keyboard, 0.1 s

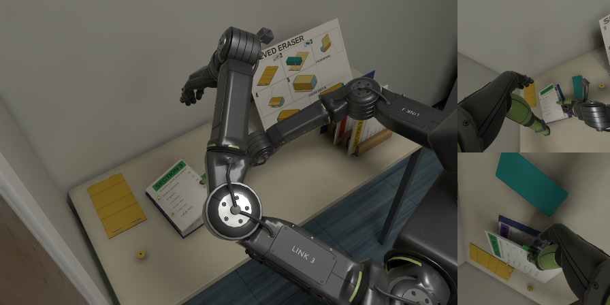R -134 885 737, -94 28 -20, 22 94 27, 1, tips 14 40 124, 20 56 126, 4 55 126, -13 53 121, -27 54 109. L -75 569 703, 0 100 0, 74 0 -67, 96, tips 15 12 123, 21 -106 124, 4 -106 125, -13 -107 122, -28 -104 102. Base. Camera 1748, -5 72 69, 100 7 0

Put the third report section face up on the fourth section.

R> f6 i1 l3 x1
